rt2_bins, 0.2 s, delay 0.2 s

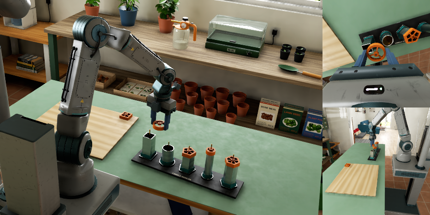R 436 -161 182, 0 1 -100, -23 -97 -1, 54. Base. Camera -868 -679 1047, 81 32 -49, 40 -91 6

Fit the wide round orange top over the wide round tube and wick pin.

0 127 120 110 128 128 128 154 128 128 128
